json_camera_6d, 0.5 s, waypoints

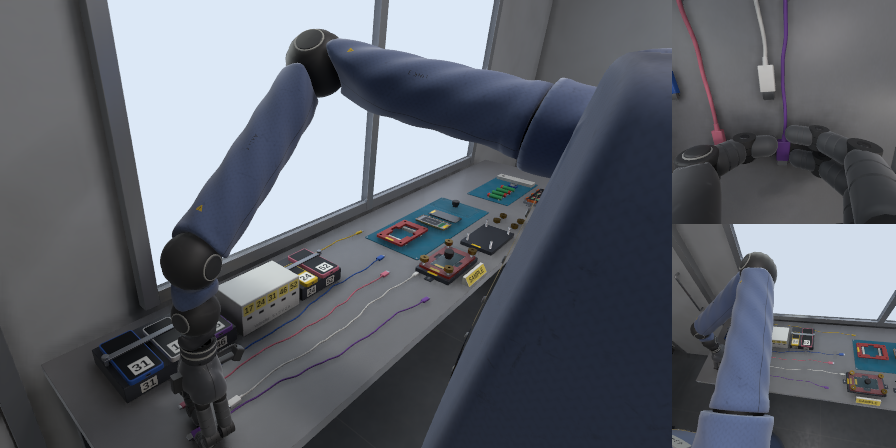R -245 383 798, -7 91 40, 65 35 -68, 10, tips 0 -19 159, 15 10 160, -15 17 160. Base. Camera 707, 4 -90 -44
{"arm": {"position": [-0.245, 0.383, 0.798], "rotation": [0.755, -0.212, 0.620, 0.651, 0.346, -0.675], "gripper": 0.010, "thumb": [0.000, -0.019, 0.159], "index": [0.015, 0.010, 0.160], "middle": [-0.015, 0.017, 0.160]}, "base": [0.000, 0.000, 0.000]}

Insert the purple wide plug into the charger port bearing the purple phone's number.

{"arm": {"position": [-0.245, 0.383, 0.799], "rotation": [0.755, -0.218, 0.618, 0.651, 0.354, -0.671], "gripper": 0.006, "thumb": [0.000, -0.018, 0.159], "index": [0.015, 0.004, 0.160], "middle": [-0.015, 0.018, 0.160]}, "base": [0.000, 0.000, 0.000]}
